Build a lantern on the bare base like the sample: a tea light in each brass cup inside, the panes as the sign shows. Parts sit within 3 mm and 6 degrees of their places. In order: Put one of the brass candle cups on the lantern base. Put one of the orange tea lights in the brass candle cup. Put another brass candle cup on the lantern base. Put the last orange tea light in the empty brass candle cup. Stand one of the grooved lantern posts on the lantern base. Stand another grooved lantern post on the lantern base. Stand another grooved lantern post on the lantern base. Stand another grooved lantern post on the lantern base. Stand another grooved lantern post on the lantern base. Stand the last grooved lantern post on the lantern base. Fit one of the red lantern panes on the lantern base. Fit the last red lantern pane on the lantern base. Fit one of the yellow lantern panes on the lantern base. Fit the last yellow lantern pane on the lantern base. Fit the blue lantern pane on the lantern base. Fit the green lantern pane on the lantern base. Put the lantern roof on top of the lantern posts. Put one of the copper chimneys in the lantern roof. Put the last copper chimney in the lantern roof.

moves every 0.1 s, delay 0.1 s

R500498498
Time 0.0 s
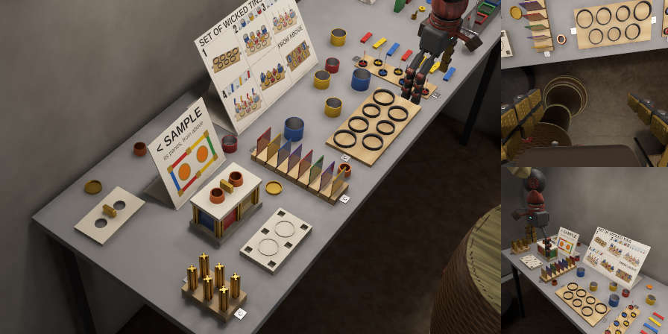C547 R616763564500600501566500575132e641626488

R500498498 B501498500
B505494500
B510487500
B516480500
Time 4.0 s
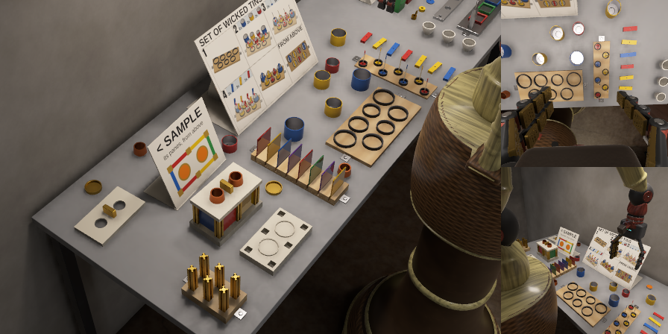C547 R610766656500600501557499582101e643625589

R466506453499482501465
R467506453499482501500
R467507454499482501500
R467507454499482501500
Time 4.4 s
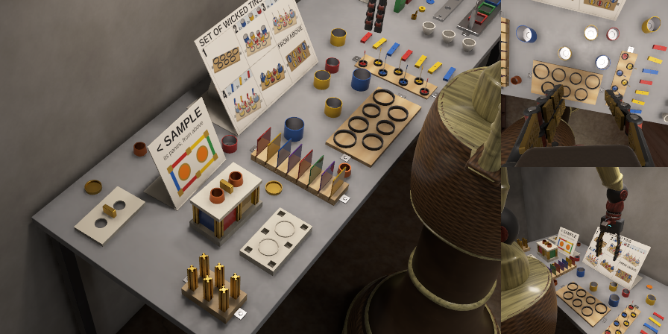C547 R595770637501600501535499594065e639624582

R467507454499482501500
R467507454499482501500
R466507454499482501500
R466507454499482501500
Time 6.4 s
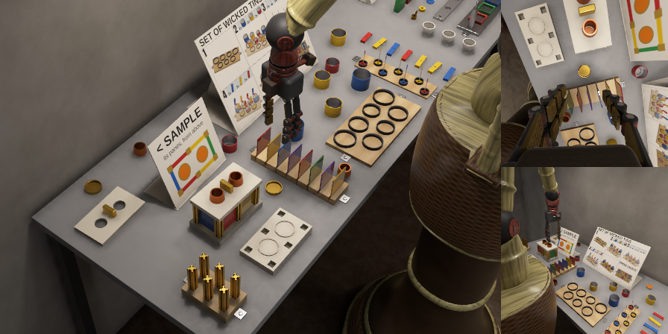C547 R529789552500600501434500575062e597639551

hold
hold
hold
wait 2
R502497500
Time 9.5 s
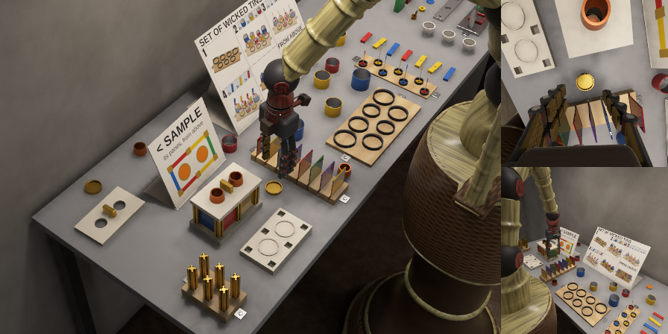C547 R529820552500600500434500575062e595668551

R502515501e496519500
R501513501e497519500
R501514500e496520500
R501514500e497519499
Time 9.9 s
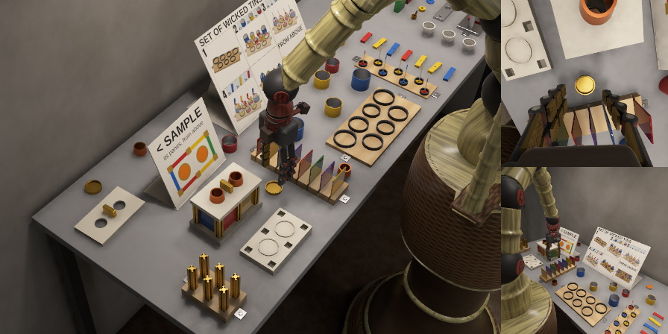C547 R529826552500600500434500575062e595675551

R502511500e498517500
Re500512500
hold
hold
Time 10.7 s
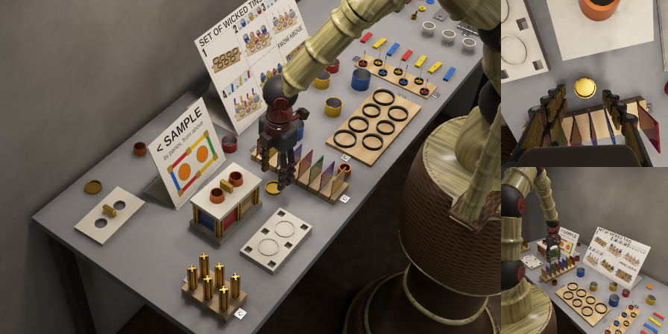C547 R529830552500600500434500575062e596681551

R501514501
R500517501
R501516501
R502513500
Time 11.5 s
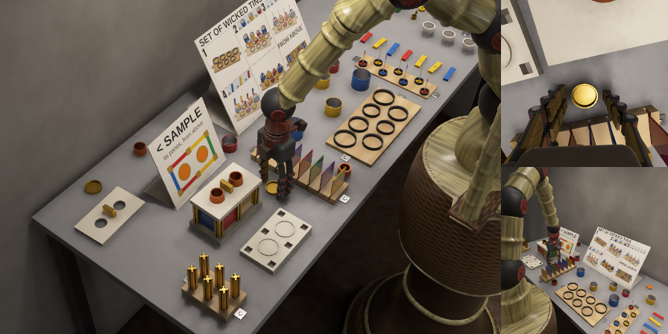C547 R529841552501600499434501575062e590687552

hold
hold
R502498500500500500471
hold
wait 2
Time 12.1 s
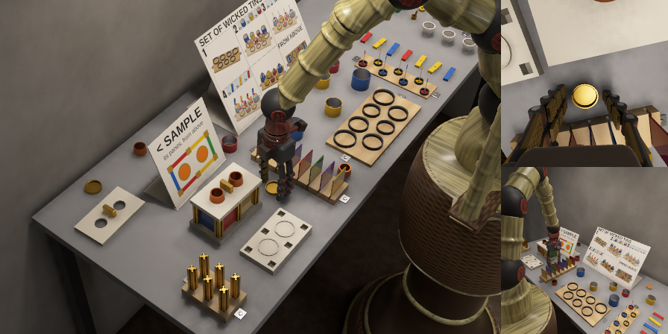C547 R529841552501600499434501575061e590687552

hold
hold
hold
hold
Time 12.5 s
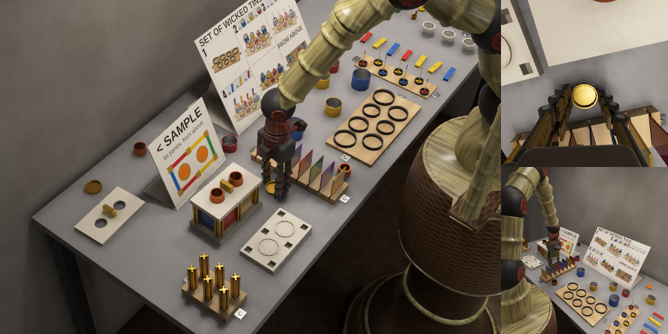C547 R529841552501600499434501575044e590687551

hold
hold
R501496501
R501492501
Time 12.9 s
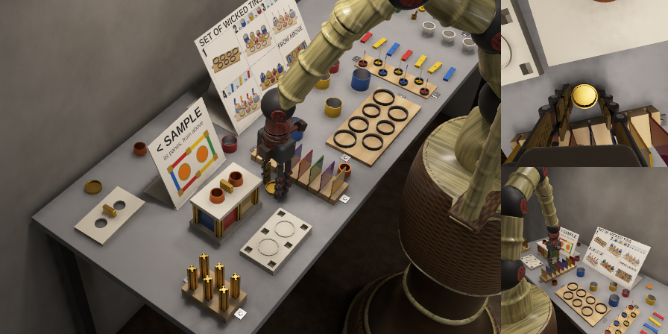C547 R529841552501600499434501575043e590687551

R501483500
R501474500
R503464496
R507457491
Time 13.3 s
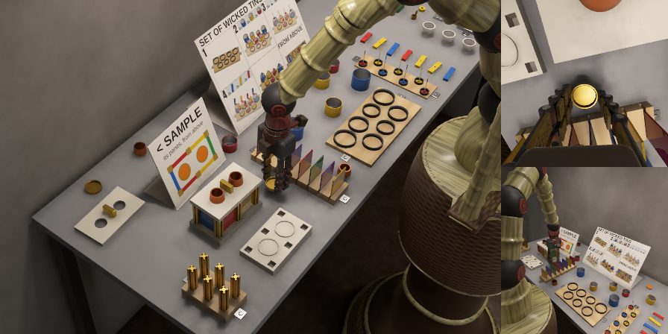C547 R529835552500600499434501575043e594683551

R512462478
R518476462
R519490450501499500500
R513497445
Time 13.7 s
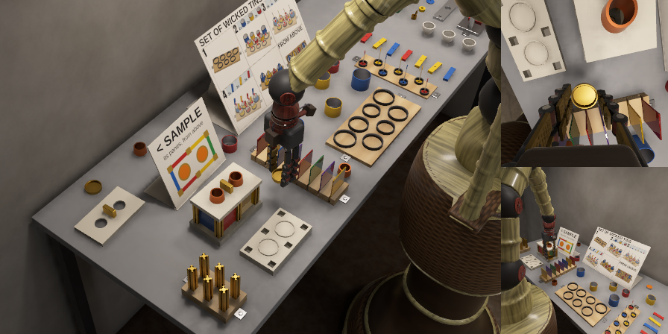C547 R533821544500600500434500575043e604675547

R506502445
R500507448
R497514461
R498522479
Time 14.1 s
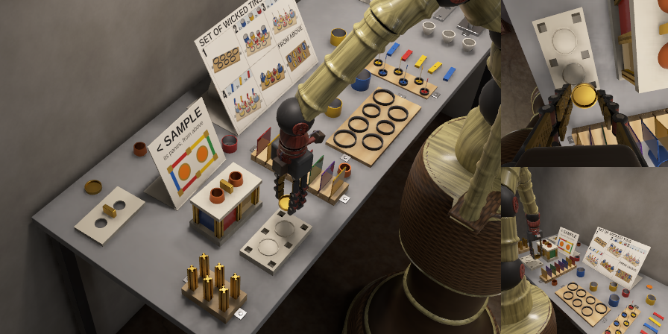C547 R536822521500600501433499575043e604676537

R500524493
R502518500
R501509501
R502503500
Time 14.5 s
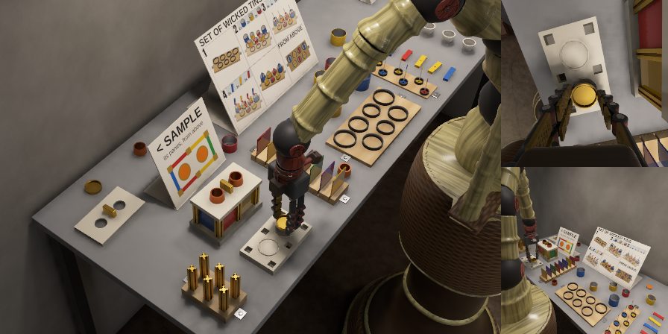C547 R535831515500600500433500575043e599681533

hold
hold
R501499500
hold
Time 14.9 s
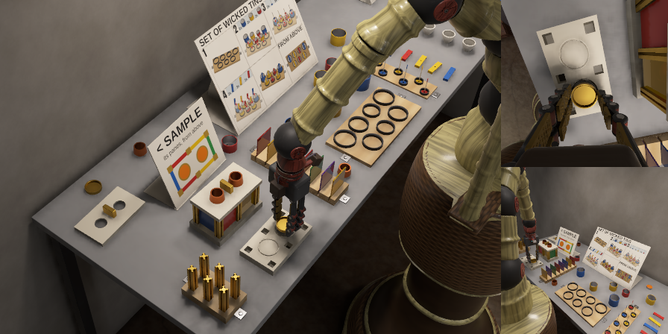C547 R535832515500600500433500575043e598682533

hold
hold
R502500500500501500500
R502502500
R502503500
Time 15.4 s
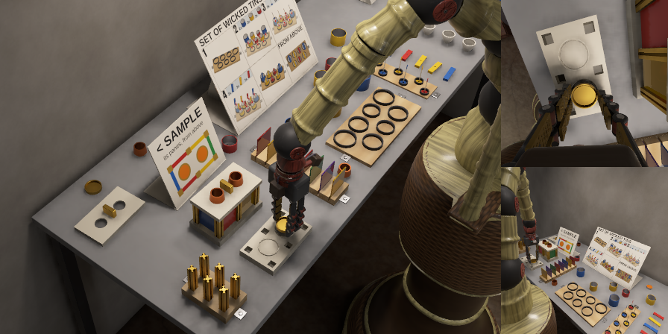C547 R535833515500600500434500575043e598682533

R501503500
R501503500
R502503500
R502502500
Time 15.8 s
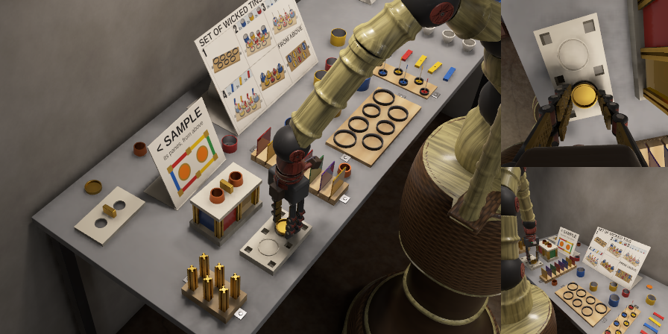C547 R535835515500600500434500575043e597683532

hold
hold
R501500500500500500513
hold
hold
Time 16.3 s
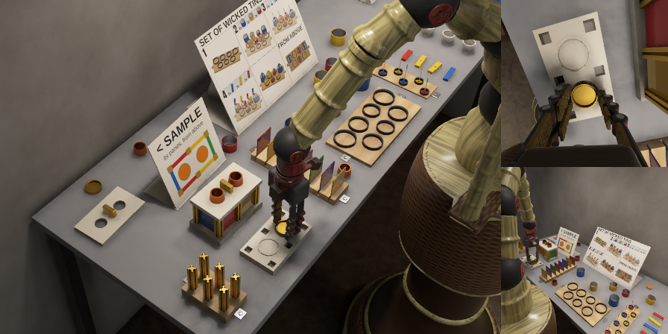C547 R535836515500600500434500575043e596684532

hold
hold
hold
R502494501
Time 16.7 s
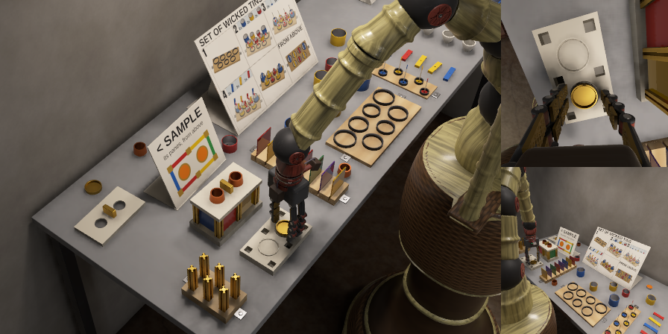C547 R535836515500600500434500575056e596684532

R502488501
R502477501
R504465502
R512462510
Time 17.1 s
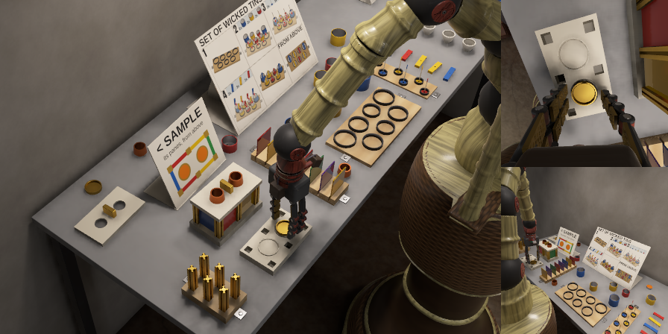C547 R535832515500600500434500575056e599681533

R526470524
R537481536
R539487541500500500500
R537490542
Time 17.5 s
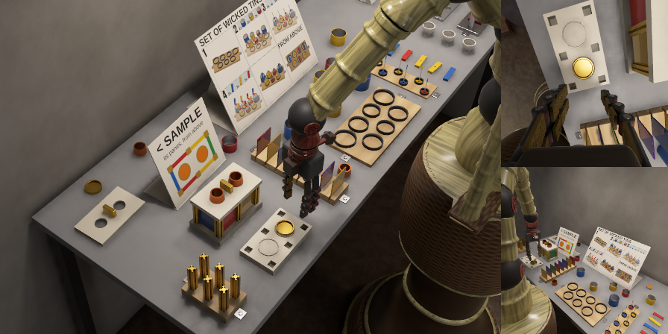C547 R544820524500600500434500575056e611672539

R536492543500500500500
R535493545500500500500
R533494547500500500500
R531494548500500500500
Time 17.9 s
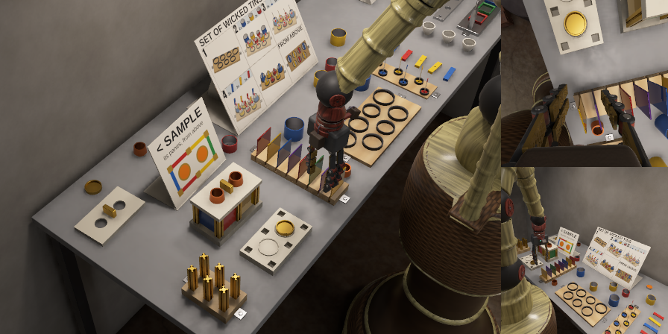C547 R559817542499600499434500575056e624666548

R529495549500500500500
R528495550
R526496551501500500500
R523497552501500500500
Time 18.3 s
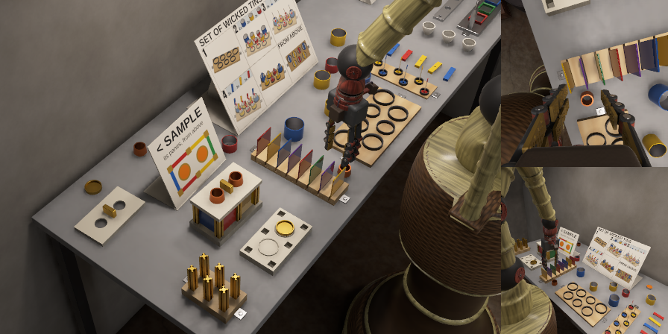C547 R571815562498600497434501575056e634663554

R521497554500500500500
R519497555
R517497555501500501500
R515498555
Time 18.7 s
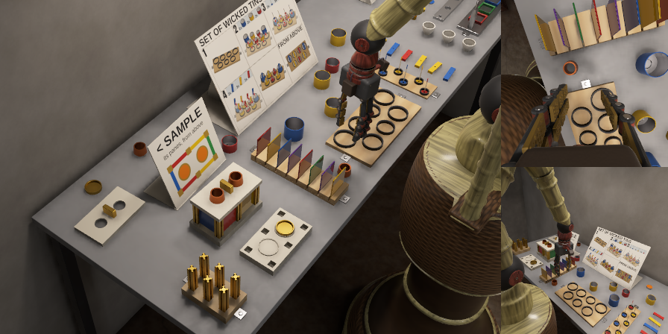C547 R580814584497600495434501575056e639662561

R513498556501500500500
R510499557
R507499558501501500500
R505500558
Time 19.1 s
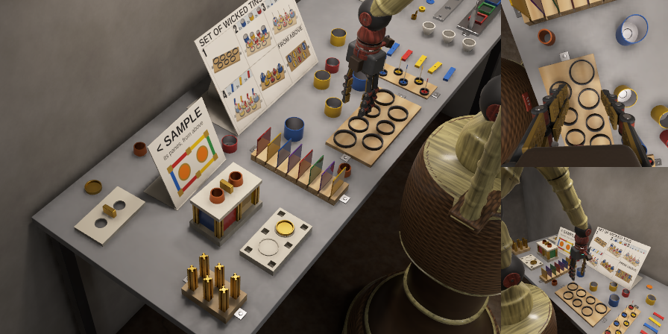C547 R585814607496600495434501575056e638664569

R503500557501500501500
R501500557
R498499558
R496500558500500500500
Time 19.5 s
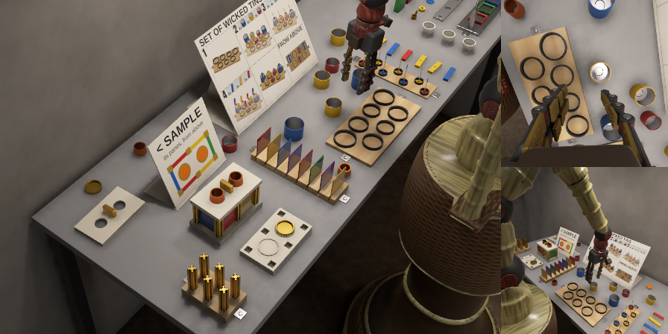C547 R586814630494600494434500575056e635667582

R493501557
R491501557500500501500
R489501556
R487502555501500501500
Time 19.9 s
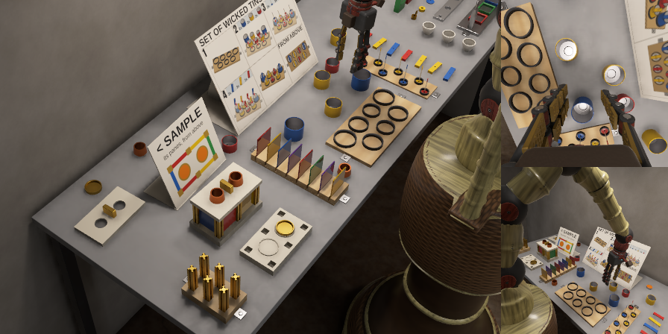C547 R584815654494600493434501575056e630674596

R484502554501500501500
R482502553
R480502552501500501500
R478503551
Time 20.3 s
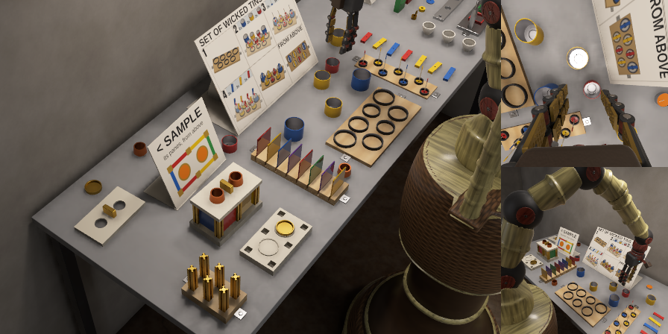C547 R577816677493599493434501575056e625683611

R476504550500500502500
R474505549
R473506548
R471507546
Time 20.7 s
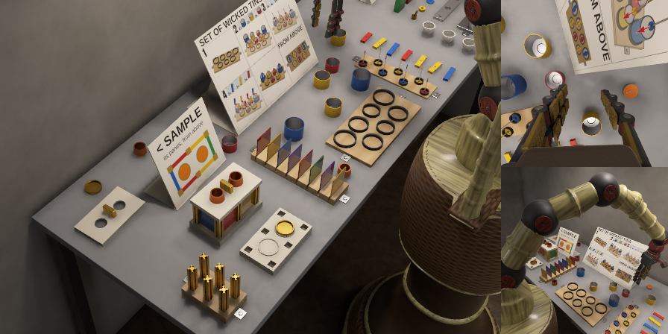C547 R568818699492599491434501575056e619698625

R470509543
R473514535
R479520524
R488521513
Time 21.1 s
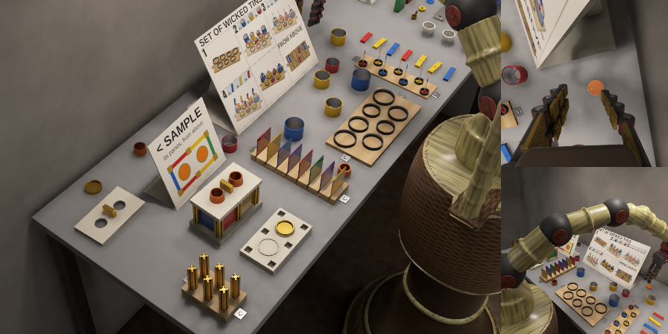C547 R556822717492599491434501575056e612718637

R495517504
R499510499
R500505497
R500501498500500501500
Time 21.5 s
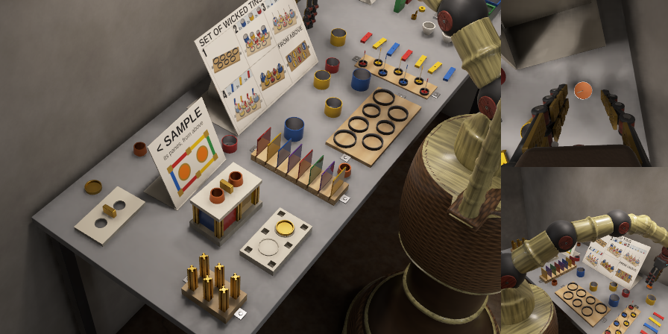C547 R553830721492599492434501575056e609726640

hold
hold
hold
hold
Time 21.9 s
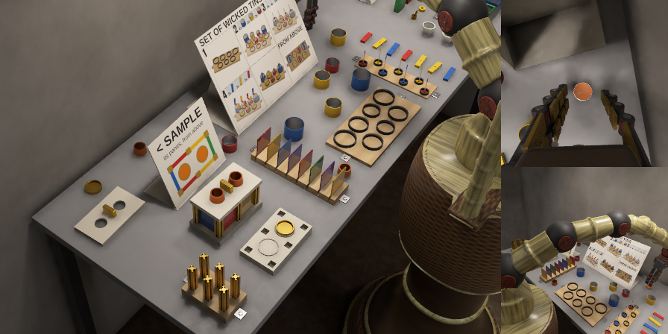C547 R553831721491599492434500575056e609727641

hold
R500498498
R500498496
hold
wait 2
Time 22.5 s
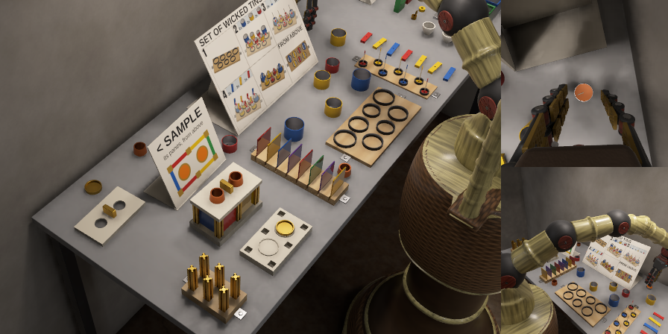C547 R553831720491599492434500575056e609726640

hold
R501504498
R502510498
R502515498
R501515499
